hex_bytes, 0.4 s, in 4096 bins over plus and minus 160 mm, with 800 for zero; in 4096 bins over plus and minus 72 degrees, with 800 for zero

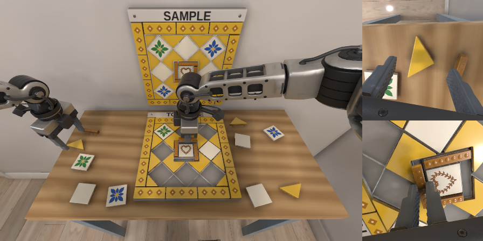R 23 449 316, 0 100 0, 0 0 -100, 11. L -380 456 319, 0 100 0, 25 0 97, 71. Base. Head -1 49. Camera 503, 0 75 66, 100 0 0

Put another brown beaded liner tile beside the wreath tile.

81180289A800800800FFF7F380B8F080080080098B800800800800800
